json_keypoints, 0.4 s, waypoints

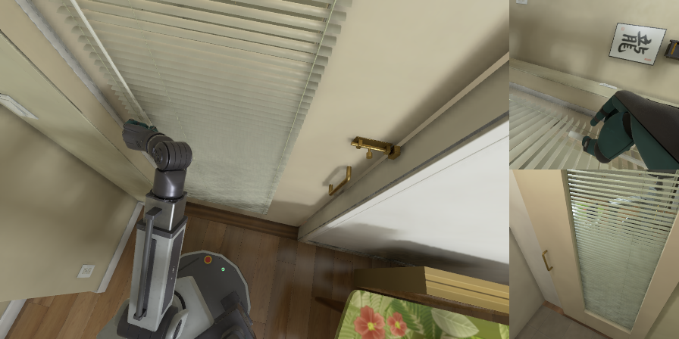R 514 -267 1186, 80 -34 -49, 39 92 0, 7, tips 15 29 122, 15 66 123, 6 36 87, -8 31 78, -18 32 71. Camera 9 -308 1787, 33 -26 -91, -54 -84 5
{"arm": {"points": [418.5, -225.3, 1245.4, 509.2, -279.0, 1186.3, 519.8, -254.3, 1186.3], "thumb": [15.3, 29.3, 122.3], "index": [15.4, 66.1, 122.5], "middle": [6.1, 36.2, 86.9], "ring": [-8.4, 31.0, 78.2], "little": [-18.3, 31.8, 70.9]}}

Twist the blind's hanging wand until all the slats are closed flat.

{"arm": {"points": [429.0, -256.7, 1244.5, 528.5, -291.7, 1185.8, 534.1, -265.5, 1185.7], "thumb": [15.2, 29.5, 122.3], "index": [14.6, 66.1, 122.8], "middle": [6.1, 36.2, 86.1], "ring": [-8.5, 30.7, 78.3], "little": [-17.6, 32.0, 71.2]}}
